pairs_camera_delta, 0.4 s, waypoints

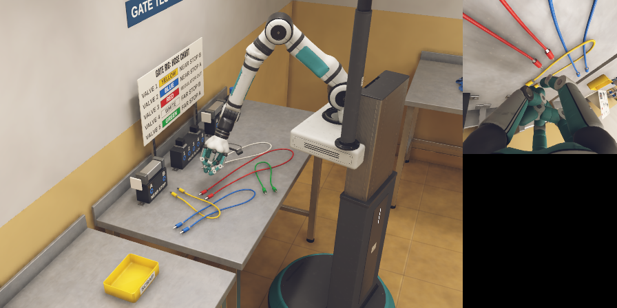R -96 69 2182, -36 93 12, -61 -14 -78, 13, tips 0 19 114, 13 -4 147, -13 -15 89, 2 -3 131, -13 -4 147. Base. Camera 2131, 0 -86 -52

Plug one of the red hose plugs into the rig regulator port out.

position x=-5 y=+14 z=+2 rotation rx=-0.3 ry=-2.4 rz=+0.2 grip=+16 thumb thumb_x=+0 thumb_y=+9 thumb_z=-14 index index_x=+0 index_y=+0 index_z=+0 middle middle_x=+1 middle_y=-2 middle_z=+4 ring ring_x=+8 ring_y=-11 ring_z=-17 little little_x=+0 little_y=+0 little_z=+0 | base forward=+0 left=+0 turn_left=+0.0
